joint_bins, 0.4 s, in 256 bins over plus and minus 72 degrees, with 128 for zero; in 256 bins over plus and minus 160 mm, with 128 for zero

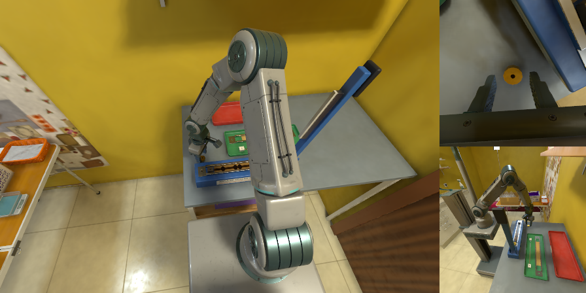R joints 0 45 25 117 -41 27 -3, 479 155 32, 0 0 -100, -86 51 0, 46. Torso joints 578. Base. Head -8 54. Camera -4 140 760, 58 -8 -81, -14 -99 0

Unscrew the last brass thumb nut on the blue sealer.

138 116 138 131 137 137 119 107 128 128 128 128 128 128
